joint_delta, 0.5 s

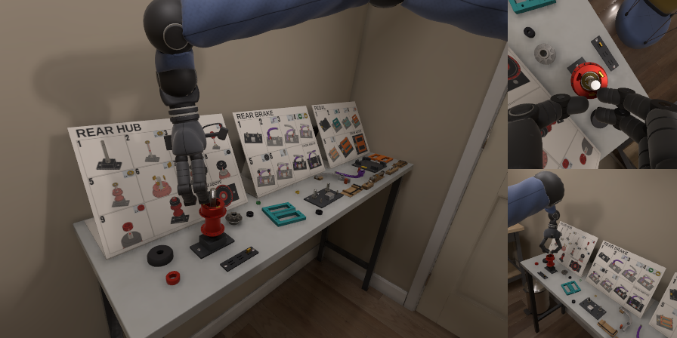R joints 114 28 -128 81 -76 35 18, 845 -273 129, -22 3 -98, -45 88 13, 9, tips 0 -16 159, 15 15 160, -15 15 160. Torso joints 674. Base. Camera 548 162 421, 34 -86 -38, -92 -39 7

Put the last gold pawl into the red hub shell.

R604471425573514527339501t500500500i500500500m500500500 T499 B500500500
